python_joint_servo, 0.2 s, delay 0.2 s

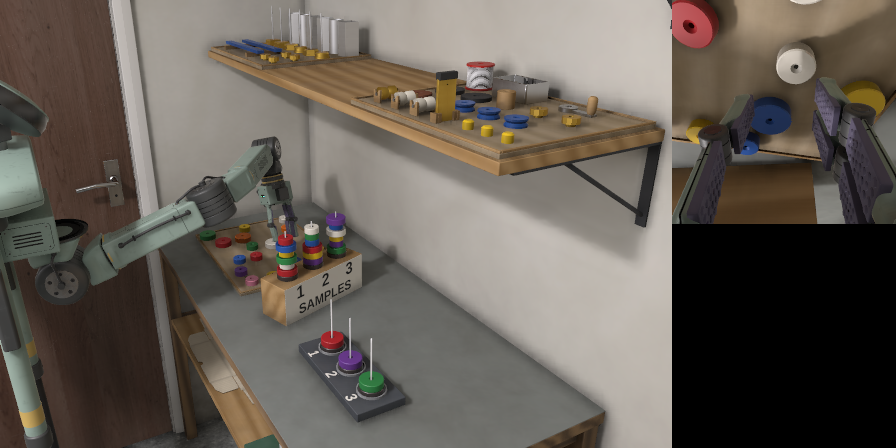R joints 13 110 -97 66 -81 103 -51, 820 161 82, 5 -27 -96, 98 21 -1, 46. Torso joints 576. Base. Camera 206 -1404 822, 41 82 -39, 89 -45 -2
arm.servo_j([0.219, 1.919, -1.693, 1.159, -1.413, 1.793, -0.890])
arm.gripper.move(0.046)
torso.move(0.576)
base.move(0.000, 0.000, 0.000)

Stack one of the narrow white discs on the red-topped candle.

arm.servo_j([0.187, 1.907, -1.704, 1.119, -1.431, 1.779, -0.902])
